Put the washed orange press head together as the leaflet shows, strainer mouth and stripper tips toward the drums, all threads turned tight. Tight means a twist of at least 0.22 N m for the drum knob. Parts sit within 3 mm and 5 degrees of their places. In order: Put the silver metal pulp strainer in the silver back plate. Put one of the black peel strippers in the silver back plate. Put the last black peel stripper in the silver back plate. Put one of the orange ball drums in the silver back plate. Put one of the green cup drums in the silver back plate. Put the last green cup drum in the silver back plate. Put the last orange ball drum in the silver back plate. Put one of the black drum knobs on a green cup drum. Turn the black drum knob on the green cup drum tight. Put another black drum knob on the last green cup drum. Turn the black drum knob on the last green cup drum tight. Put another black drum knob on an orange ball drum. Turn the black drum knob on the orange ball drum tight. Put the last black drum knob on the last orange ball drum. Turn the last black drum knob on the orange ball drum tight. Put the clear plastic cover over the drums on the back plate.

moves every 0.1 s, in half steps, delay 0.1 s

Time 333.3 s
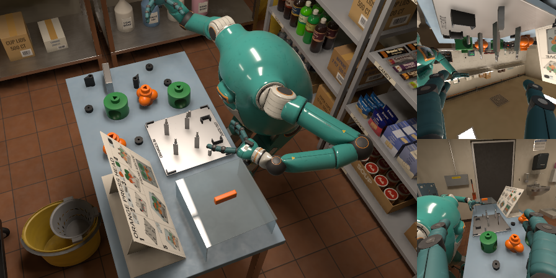C552 R463765616526506404403503474126t500425646i512574647m488574647e485825687 L524808492421508561439491422126t500575645i512426647m488426647e642791469

hold
R502494501e492502492 L500494500
R502480501499500502500e481498477 L500480500499500502500e503504503
R504464501e476484467 L502464501e507504504
R504450501499500502500e476470467 L502450501499500502500e505496503
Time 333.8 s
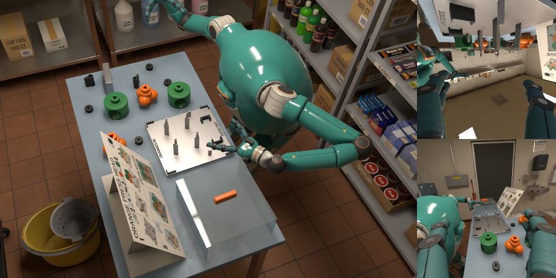C552 R464761617526506404403502474126t500425646i512574647m488574647e483825685 L524805492421508561439490422126t500575645i512426647m488426647e643791469

R504444501499500502500e477460471 L502444501e504488499
R502450501e486460476 L500450500e503482497
R501456502e495460480 L500456500498500501500e503478495
R501456502499500502500e499460481 L502456501e504476493
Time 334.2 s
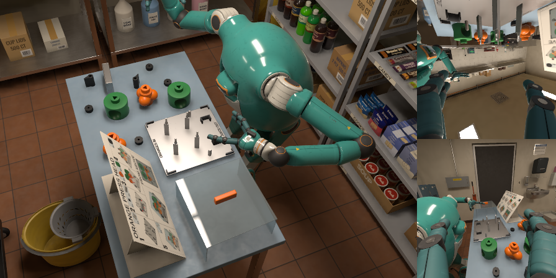C552 R465750617526506404403501474126t500425646i512574647m488574647e479817678 L524793492421507561439490422126t500575645i512426647m488426647e644789469

R502460501e503460482 L502460501e502476492
R501462498e505462481 L500462500e503476490
R498464499e507460481 L500462500e501476488
R494472498501502496500e511464480 L498470499501500498500e500478485
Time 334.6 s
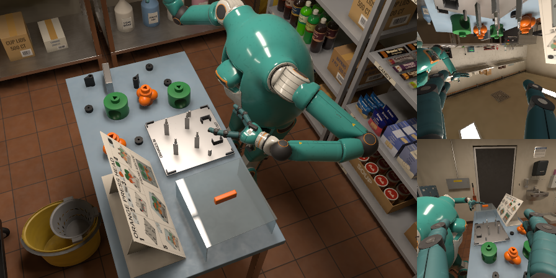C552 R465741617526506404403500474126t500425646i512574647m488574647e479808674 L525784492421507561439489422126t500575645i512426647m488426647e644784467

R491490496503502495500e517476482 L497488497501500496500e498484485
R491504496 L497504497502500494500e498494491
R495508497501500498500
R496504499501500498500
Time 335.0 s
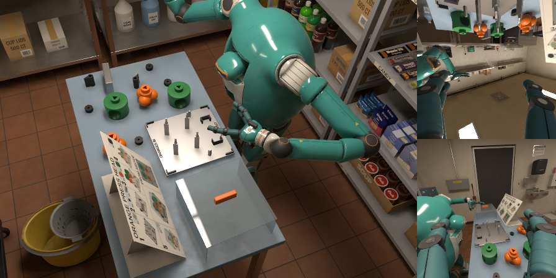C552 R463739616526506404403503474126t500425646i512574647m488574647e481803671 L524783492421508561438492422126t500575645i512426647m488426647e644781465

hold
hold
L500498500
L498498501
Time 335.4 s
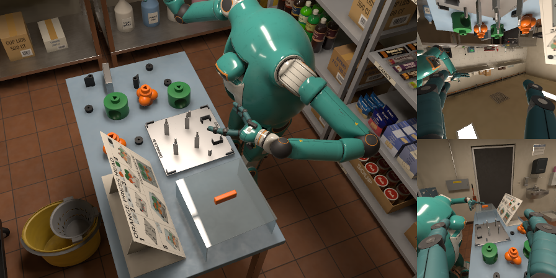C552 R463739616526506404403503474126t500425646i512574647m488574647e481803671 L524783492421508561438491422126t500575645i512426647m488426647e644781465

L497500503498502501500
L494502507493506502500
L489504510488508505500
L487504511486510507500
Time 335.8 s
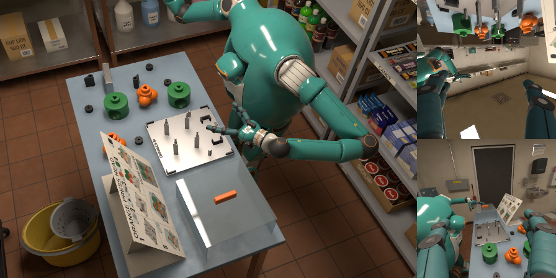C552 R463739616526506404403503474126t500425646i512574647m488574647e481803671 L523783493423510563436488424126t500575645i512426647m488426647e642781463

L486506513484512506500
L483508516480514507500e465504474
L479510517475518508500
L479512515473520509500
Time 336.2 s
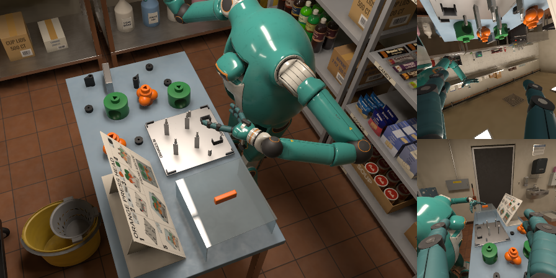C552 R463739616526506404403503474126t500425646i512574647m488574647e481803671 L520785496429514569430474433126t500575645i512426647m488426647e636782459

L478514515470520511500
L476514514466520512500e453486467
L475514510462522511500e447480465
L476516506460522512500
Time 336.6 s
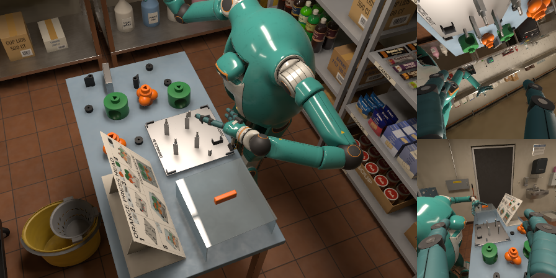C552 R463739616526506404403503474126t500425646i512574647m488574647e481803671 L515788500439526575424455453126t500575645i512426647m488426647e626780451

L473516499457522514500
L473514493453524513500
L474512483451522514500
L474510474449522514500
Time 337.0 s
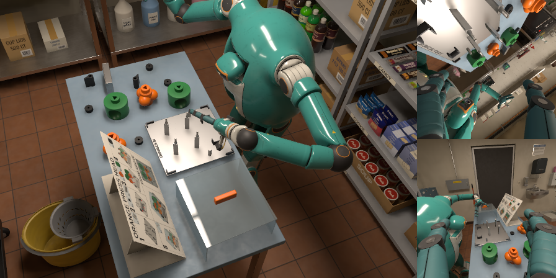C552 R463739616526506404403503474126t500425646i512574647m488574647e481803671 L509792499449545573424437486126t500575645i512426647m488426647e614773444

L474506466447520513500
L473500454445518512500e464436488
L473494443445518512500e471434492
L476486434445516512500e478434498
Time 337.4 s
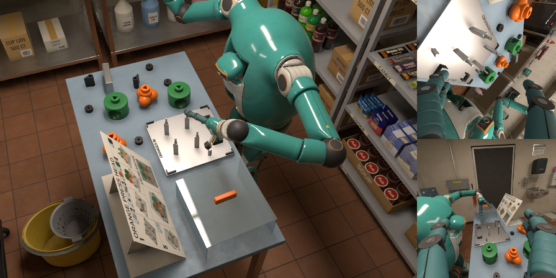C552 R463739616526506404403503474126t500425646i512574647m488574647e481803671 L504794490454567558431432524126t500575645i512426647m488426647e605762441

L479478428446512511500e484434504
L484466419444508510500e493432504
L489460415446506509500e499440510
L494450412449504507500e503442513
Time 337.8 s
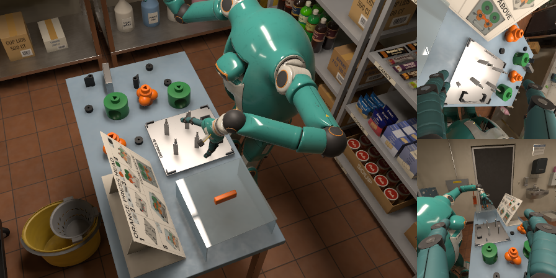C552 R463739616526506404403503474126t500425646i512574647m488574647e481803671 L499789473452582531440443556126t500575645i512426647m488426647e601748441

L499446411451502506500e511448515
L505438408453500506500e516454517
L513440412458498503500e520460518
L520432416460496504500
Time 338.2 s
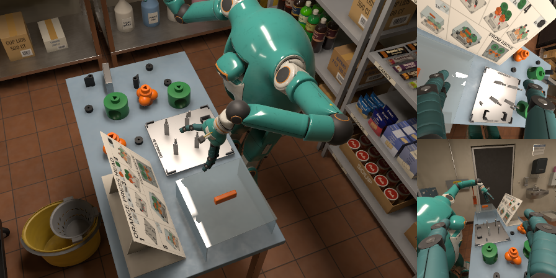C552 R463739616526506404403503474126t500425646i512574647m488574647e481803671 L499777452449586502443464574126t500575645i512426647m488426647e603737444

L525440422464494503500
L529434427466494504500e530476520
L534440434471494501500e525484515
L534446441475492502500e523488514
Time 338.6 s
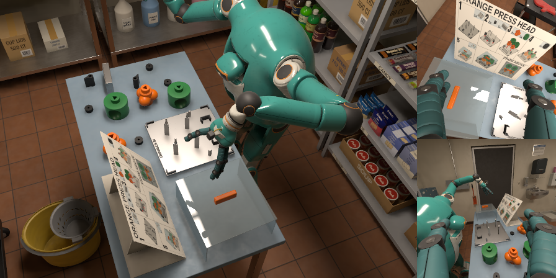C552 R463739616526506404403503474126t500425646i512574647m488574647e481803671 L505763435447582478441484579126t500575645i512426647m488426647e609730449

L532456448479492501500e521490514
L530458456481492501500e521492514
L529464462484492500500e518496511
L525472469488494499500e514498508
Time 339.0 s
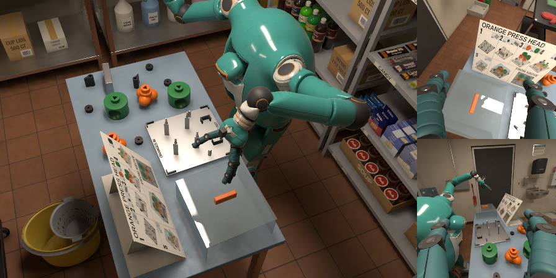C552 R463739616526506404403503474126t500425646i512574647m488574647e481803671 L512753424449577463437495577126t500575645i512426647m488426647e614727452

L521478476492496500500e513498505
L514486485494498500500
L506494493
L501502498
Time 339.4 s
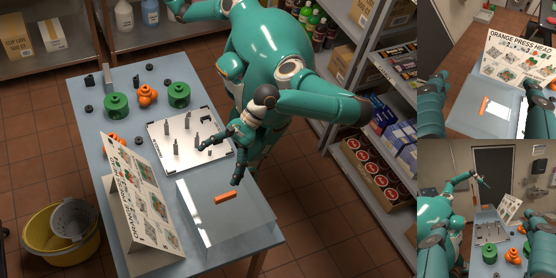C552 R464739616526506404403503474126t500425646i512574647m488574647e481803671 L516749419450575457435500576126t500575645i512426647m488426647e617727453

hold
hold
hold
B500499507
B501498522
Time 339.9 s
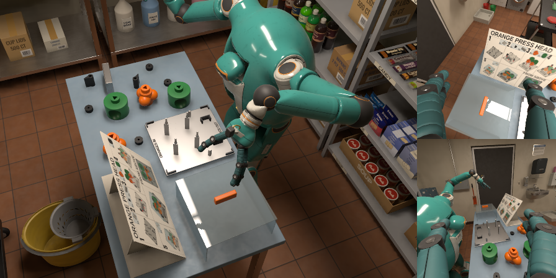C552 R463739616526506404403503474126t500425646i512574647m488574647e481803671 L516749419450575457435500576126t500575645i512426647m488426647e617727453

B503496540
B504495553
B504494558
B503494555
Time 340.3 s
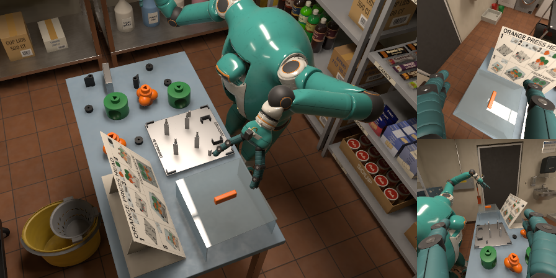C552 R458739606536506407407503464126t500425646i512574647m488574647e470803662 L531749416454575452427500569126t500575645i512426647m488426647e628727460

B502496544
B501498527
L501500498500498500500
hold
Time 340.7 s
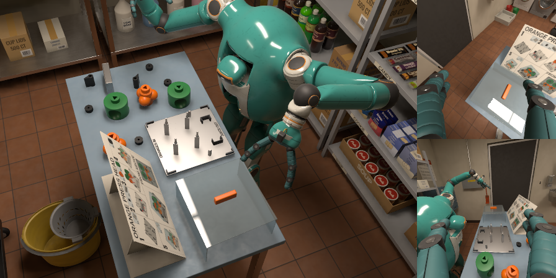C552 R453739594548506412412503452126t500425646i512574647m488574647e458803650 L551749414461575446419500559126t500575645i512426647m488426647e641727471

L499500502
hold
hold
hold
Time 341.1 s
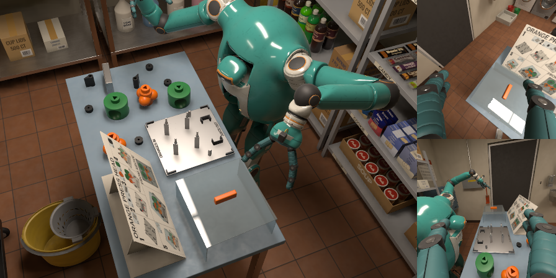C552 R454739593548506412412503452126t500425646i512574647m488574647e458803650 L551749414462575446419500558126t500575645i512426647m488426647e641727471

Rt500499499i500501499m500501499
Rt500493496i500508496m500508496
Rt500483490i500518491m500518491
Rt500477484i500524485m500524485
Rt500479483i500521485m500521485
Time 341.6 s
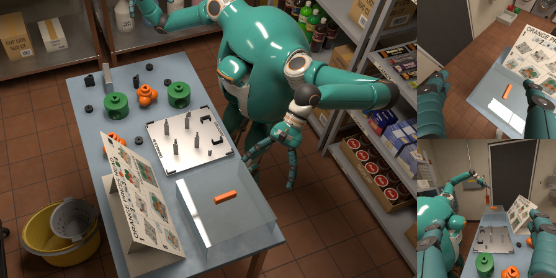C552 R454739593548506412412503452126t500414640i512585641m488585641e458803650 L551749414462575446419500558126t500575645i512426647m488426647e641727471

hold
Rt500494494
Ri500503498m500503498
hold
